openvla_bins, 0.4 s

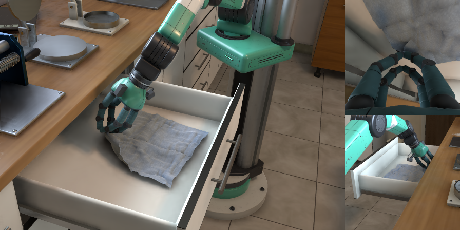R -175 31 1085, -57 76 30, 63 65 -44, 0, tips 18 -5 147, 18 9 148, -18 5 148, -18 -5 148. Camera 1433, 5 -83 -55

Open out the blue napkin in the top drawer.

111 130 128 74 179 176 1 128 128 128 128 128 128 128 128 128 128 128 128
